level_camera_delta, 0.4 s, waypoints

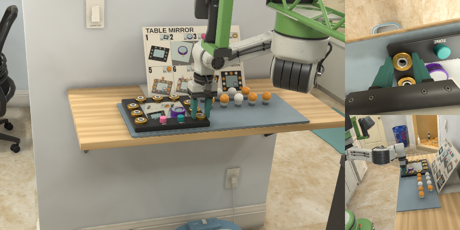R 136 683 1524, 0 100 0, -96 0 -29, 40. Base. Camera 730, 2 41 91, 100 -5 0

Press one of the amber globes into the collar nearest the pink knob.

R500501500500500500515 B500500500
